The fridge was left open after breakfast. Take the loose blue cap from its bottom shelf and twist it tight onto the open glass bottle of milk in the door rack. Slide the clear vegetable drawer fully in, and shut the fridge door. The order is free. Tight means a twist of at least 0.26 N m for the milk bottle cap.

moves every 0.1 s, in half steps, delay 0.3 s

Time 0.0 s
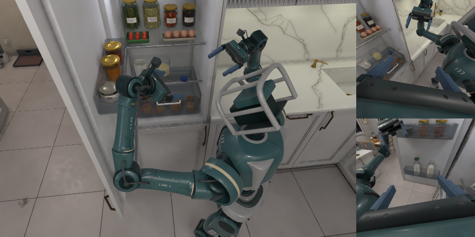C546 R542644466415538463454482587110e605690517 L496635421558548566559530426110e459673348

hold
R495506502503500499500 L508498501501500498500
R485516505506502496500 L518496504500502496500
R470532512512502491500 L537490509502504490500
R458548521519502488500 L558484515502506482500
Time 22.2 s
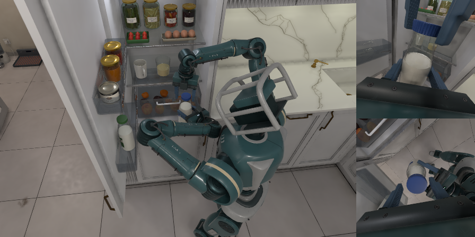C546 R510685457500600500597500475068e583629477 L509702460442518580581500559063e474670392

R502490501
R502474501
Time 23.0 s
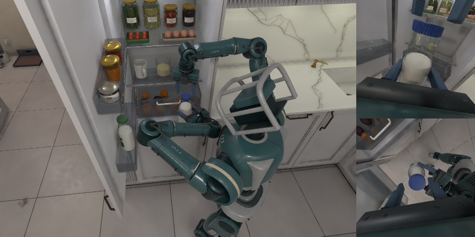C546 R511679461502600504597499474062e584628476 L509702460442518580581500559063e473670392

R522582579521506490500e500522530 L458488497500486500500
R522582579521506490494e496532539 L436482494500480500500
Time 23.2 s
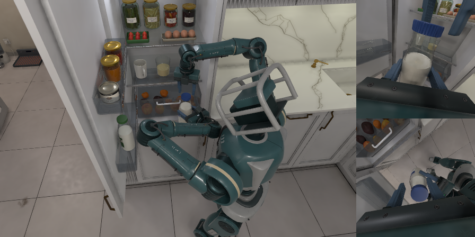C546 R513686469506599510596497472056e584631481 L508702460442517580581500559063e473670392

R520582578521506490500e492536540 L420476492502476501500
R519584577522504491494e489542541 L409474492502472501500
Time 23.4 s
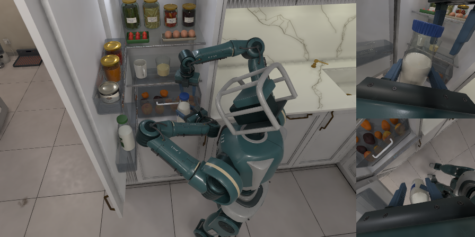C546 R516695478510598517595496469050e584633484 L504702460438518577578500563063e472669390

R518586573522502491500e488550545 L406470489502470501500
R518588568524500492494e486562550 L409464488502470501500
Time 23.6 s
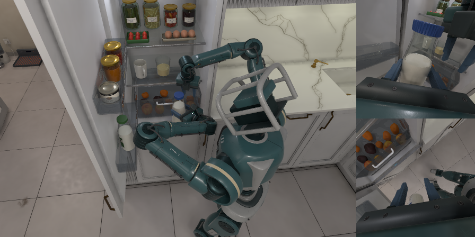C546 R518704487513596524594495467044e583637489 L495699459432517571572500569063e470669385

R513592564525498494500e483566545 L409462486500470500500
R508594560527494495494e479568539 L409462486500470500500
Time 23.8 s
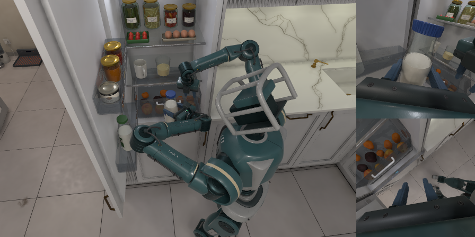C546 R520713495517593532594495466038e582643494 L485697458424517563564500577063e468668381

R504598553527492495500e473570533 L411462487502472501500
R497600542529488496494e466570524 L414466492502474501500
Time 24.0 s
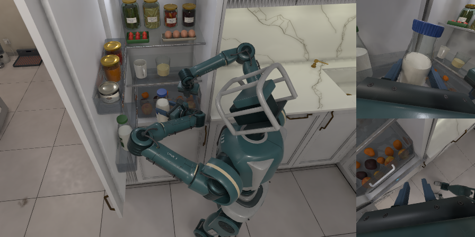C546 R521723502518590541594496466032e580650499 L475693457418518554555500584063e467667377

R492604533531484497500e459584519 L419474500500480500500
R488604526532480495494e458596516 L426482509501488503500
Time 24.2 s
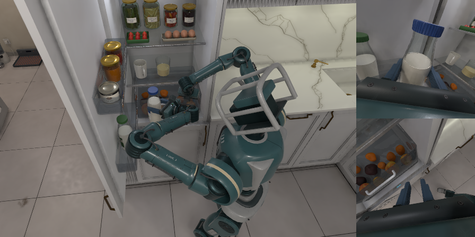C546 R521734508519585550595497469026e577658503 L465689455412518545545500589063e466666374

R487598529532480495500e460594509 L432490518
R485584541527484497495e473584505 L433496525
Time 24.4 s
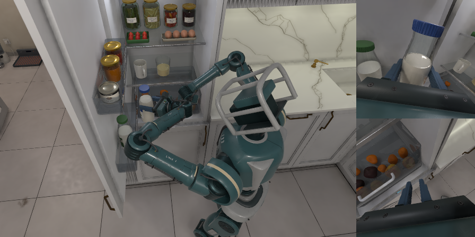C546 R520745511517578560597499474020e573666505 L456687455409518537538500593063e465666372

R486560555520488497500e498576512 L435498527500500500500
R490528562509494499497 L437500528
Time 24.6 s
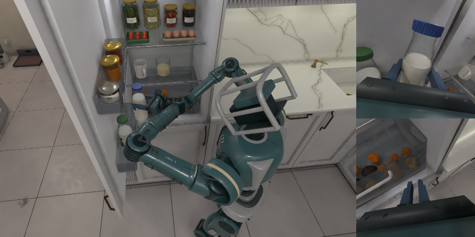C546 R519756514513570570598500482013e568677506 L448686457408517535535500594063e465666371

R495506560 L451514523
R495498549502500501500 L472532511
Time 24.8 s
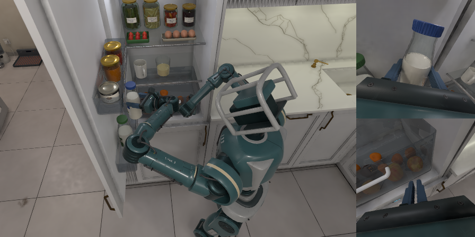C546 R517763520511565576599500486007e567685507 L440686459408517535535500594063e464667371

R496496541 L492548505
R495498543 L501552503
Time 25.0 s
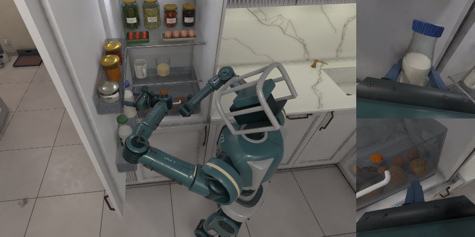C546 R516764526510564576599500487000e569687508 L434687462408517534535500594063e464669371

R495498556 L504554501
R493498572e522518510 L503552503
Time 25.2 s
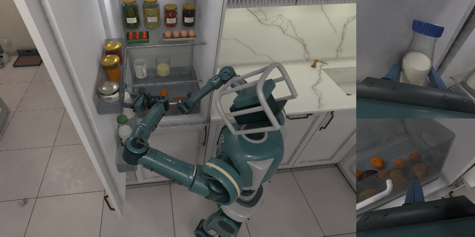C546 R516764530510564576599500487000e570687508 L432692462408517535535500594063e463671372

R492498574e520522509 L501544503e498520506
R494498568 L502532501e499510504
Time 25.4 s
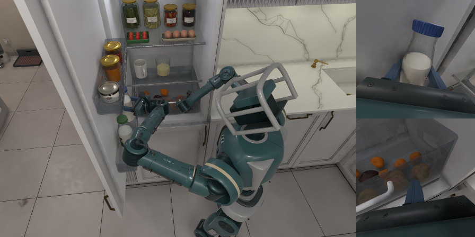C546 R515764535510564576599499487000e571688509 L432698462408517535535500594063e462675373

R494498557 L502518501
R497498544 L500520500
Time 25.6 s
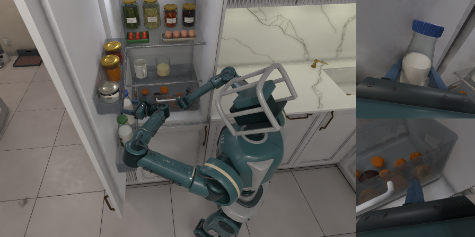C546 R514764544511564576599499487000e573690510 L432704462408517535535500594063e462677373

R496498535 L499514502500500500518
R497498531
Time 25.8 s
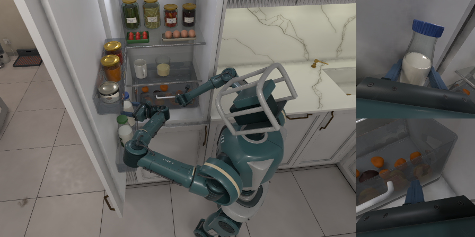C546 R513764549511564576599499487000e573691510 L433707462408517535535500594063e462678374

R497498525
R498498516
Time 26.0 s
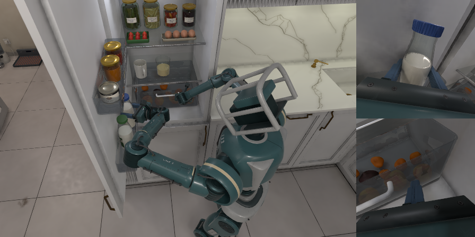C546 R513764552511564576599499487000e573692510 L432708462408517535535500594063e462679374

hold
L500502500
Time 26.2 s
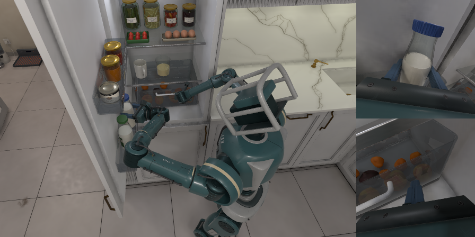C546 R513764554511564576599499487000e573692510 L432708462408517535536500593063e462679374

L505502498
L517502495
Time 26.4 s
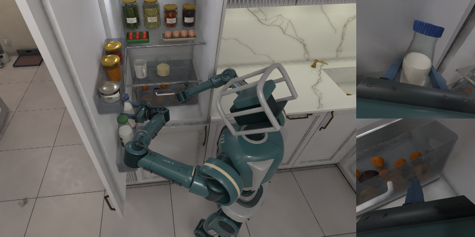C546 R513764554510564576599499487000e573692510 L433708462408517535536500593076e462679374

L531500490
L544498484
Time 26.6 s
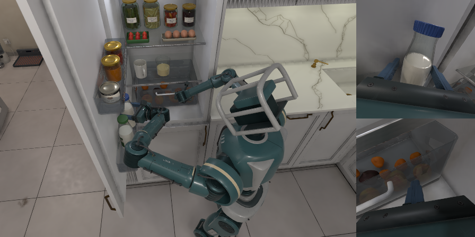C546 R513764554510564576599499487000e573692510 L433708462408517535535500593081e462679374

L552496481
L554496480
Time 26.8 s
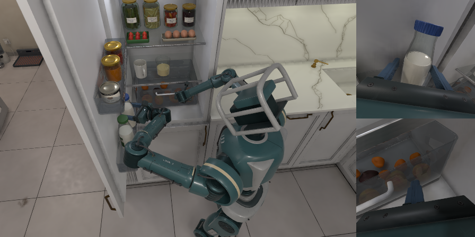C546 R513764554510564576599499487000e573692510 L438708460408517535536500593081e462679374

L547498483
L532500488
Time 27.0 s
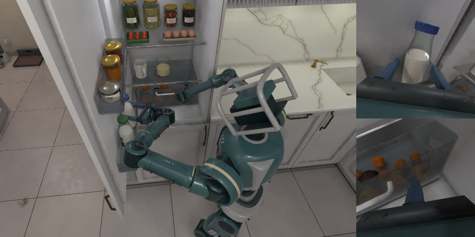C546 R513764554510564576599499487000e573692510 L442707459408517535536500593081e462678374

L519500494
hold
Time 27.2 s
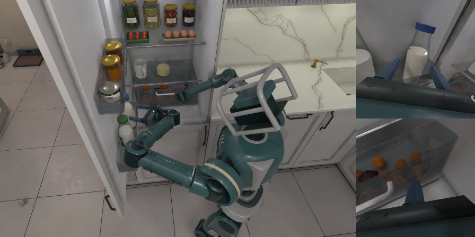C546 R513764554510564576599499487000e573692510 L448707456408517535536500593081e462678374

hold
hold
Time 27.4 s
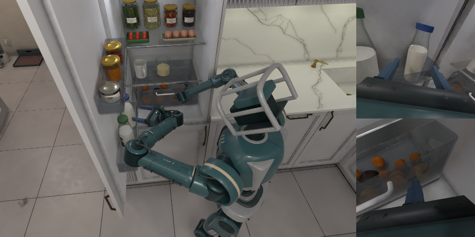C546 R513764554510564576599499487000e573692510 L450707455408517535536500593081e462678375

hold
hold
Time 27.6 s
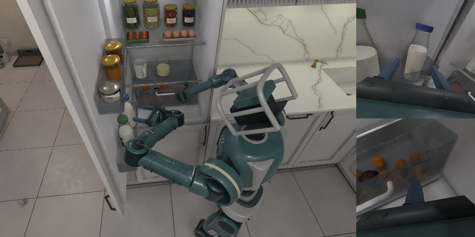C546 R513764554510564576599499487000e573692510 L450706455408517535535500593081e462678375

L500502504
L500504506
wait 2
L499500502
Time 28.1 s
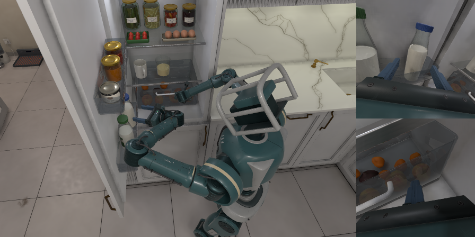C546 R513764554510564576599499487000e573692510 L450707456408517535535500594081e463678375

R500498506 L502502501498500499529
R501496492 L515516501498502495500
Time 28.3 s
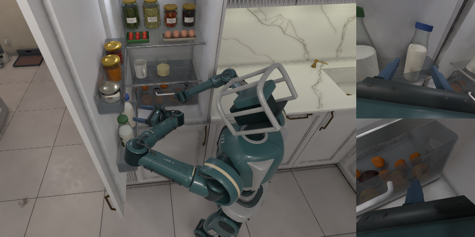C546 R513764554510564576599499487000e573692510 L450707456408517535535500594081e463678375

R504494472 L532534501498506489500
R507494441 L548556496496508482500e499520508
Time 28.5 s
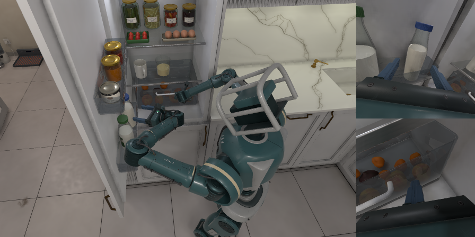C546 R513764554510564576599499487000e573692510 L450707456408518535535500594087e463678375

R511492419 L556574493494510476500e500526511
R518486404497498501500 L558590494493514472500
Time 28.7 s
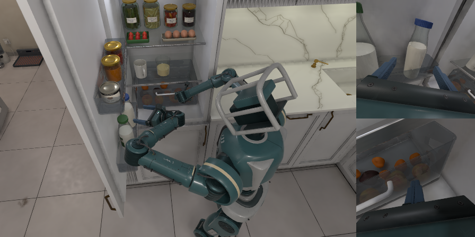C546 R513764551510564577599500487000e573691510 L453711456409522537537499593105e463680376

R528476401494498500540 L558600494493516468500
R543460411489496500540e533464510 L557602491493516466500
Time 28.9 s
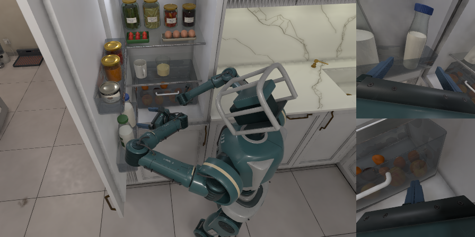C546 R514763543510563577599500487000e574690510 L460718456413530539541498591110e463682377

R557448427487494501540e555454514 L553602490493516466500
R568438448483492505540 L551602483495518468500
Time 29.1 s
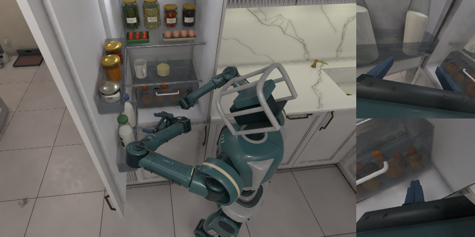C546 R517760532509565576599500488002e575688511 L466729455420541544546495589110e462687377

R574432467480490503540 L548600475497520469500
R578426480480490503540 L542598460497522469500e488540445
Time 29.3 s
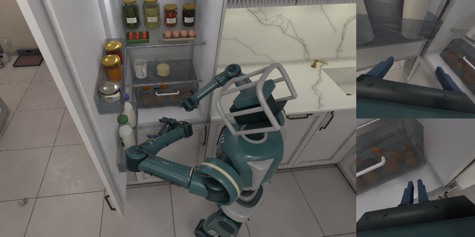C546 R523755524506568573600501491020e581683512 L472740454429552547550491586110e461693375

R579426482479490505500 L536592443498522471500e486532427
R576424483479488505500 L522582427500520477500
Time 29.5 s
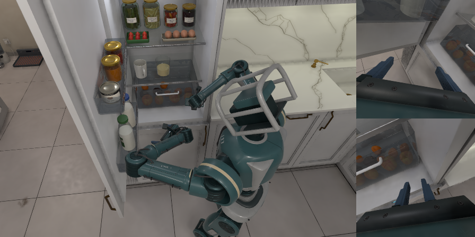C546 R531747520502574568600502495038e593679515 L477751451439560551555486582110e460699371

R578424484479488505500 L510570416501518481500
R578424486481488506500 L496554407503518486500
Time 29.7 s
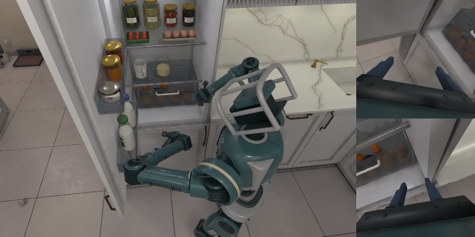C546 R539739519498578562600504498056e606676515 L481761446450566555560480578110e459702364

R578424486481486506500 L487546402503516491500
R576424483481486506500 L477534400503512492500
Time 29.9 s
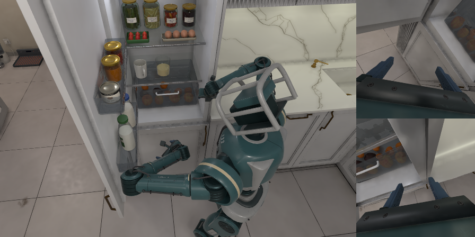C546 R550729517493584554600506504069e621677514 L482771434460570560564475572110e458705352

R576424483480488508500 L471526400503512497500
R576426485482486508500 L467520398504510500500
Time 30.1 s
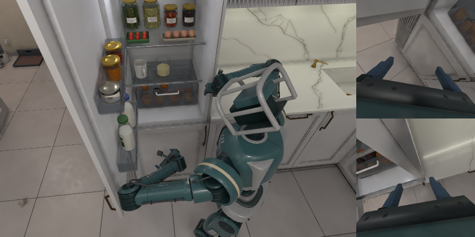C546 R556723516489586550599508507069e634680510 L481774426465570562567472569110e459706337

R573428486483486506500 L463516397504508500500
R564438487485488505500 L458512399504508501500
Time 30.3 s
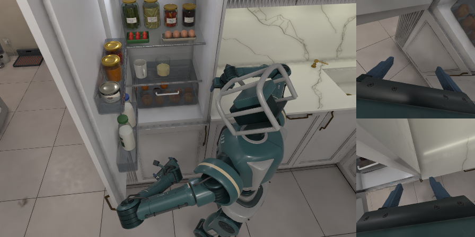C546 R564715514485589543599512511069e644685506 L478777415468569565570471566110e463704321

R551450489487492506500 L456510401504508501500
R534466493492494504500 L454508400503508503500
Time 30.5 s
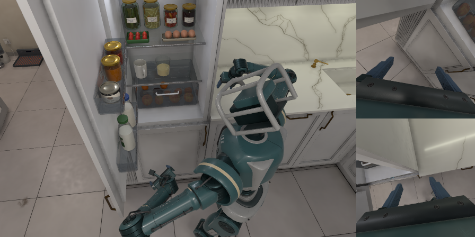C546 R572707513480591536598515515069e650690503 L474779403471568567572470563110e470701306

R520478497495496502500 L454506400503508503500
R510490497 L451504401503510503500
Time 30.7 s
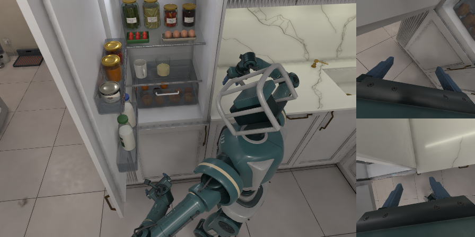C546 R578702512477592531597519517069e653693501 L470780392472567568574470560110e480698295

L450502403503512503500
L448498404500512504500
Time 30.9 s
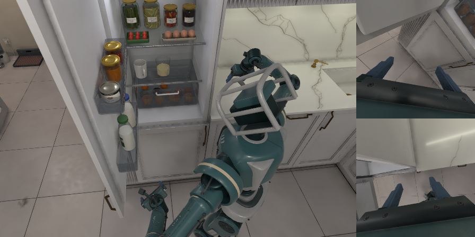C546 R580699511475592529596520519069e654694500 L465780381473566570576470557110e489696287

L445494405500514504500e539488480
L442488408500516506500e526490488
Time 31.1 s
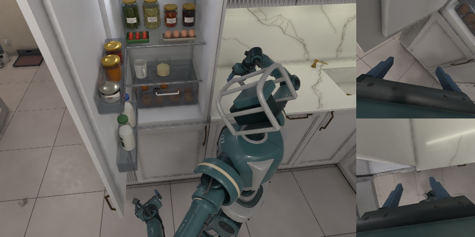C546 R580699511475592529596520519069e654694500 L458781368476565572580471553110e497694282

L437480415501518509500
L431470426498522510500
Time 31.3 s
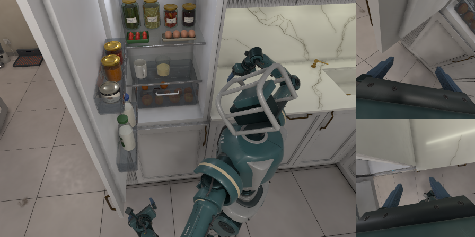C546 R581699511475592529596520519069e654694500 L454780360478565573582472549110e501692279

L425460436497526509500
L422450450496532511500
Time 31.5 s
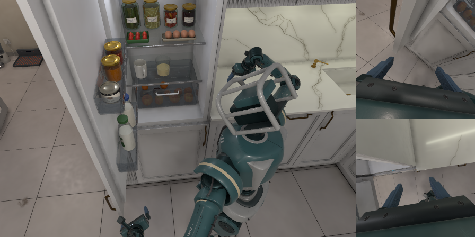C546 R580699511475592529596520519069e654694500 L447778350481564574586475544110e503692278

L422440469497534514500
L424432491496534516500
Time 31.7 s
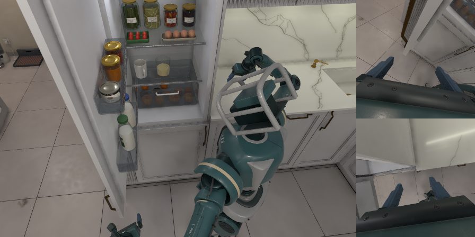C546 R580699511475592529596520519069e654694500 L439774342486565575591478535110e501692279

L428430510498536516500
L432426528501536515500
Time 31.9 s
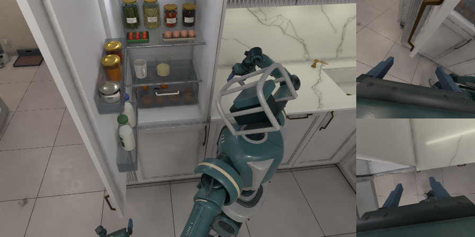C546 R580699511475592529596520519069e654694500 L431767338493565576596483523110e497693282

L435424542501534515500
L441426555501532513500
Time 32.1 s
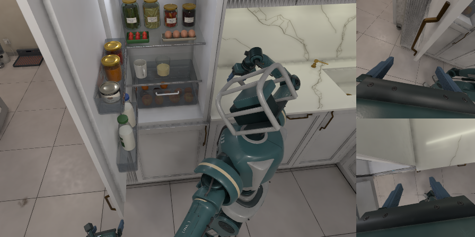C546 R580699511475592529596520519069e654694500 L423760339499565576599489510110e491693285

L448434566504528512500
L458450574505522510500
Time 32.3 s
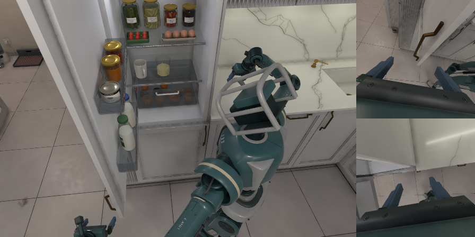C546 R580699511475592529596520519069e654694500 L414749345507565576600496494110e484694291

L467466579502516507500
L479482582500508504500
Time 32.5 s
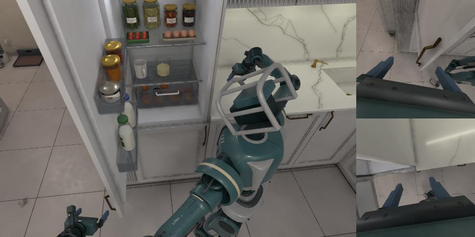C546 R580699511475592529596520519069e654694500 L410744350511564576599499486110e477695298

L489494577e478494530
L501500560e491492514
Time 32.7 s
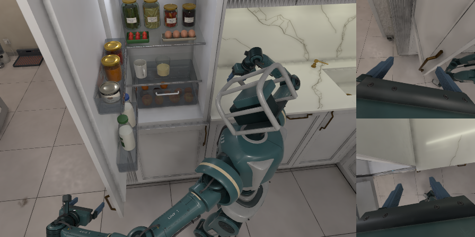C546 R580699511475592529596520519069e654694500 L406740358514564575598502480110e471695304

R500500500 L512500543
L525500524
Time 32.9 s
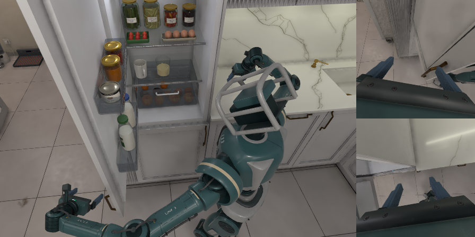C546 R580699511475592529596520519069e654694500 L405739367515564575598503479110e469694308

L536500513
L548500513503506499500
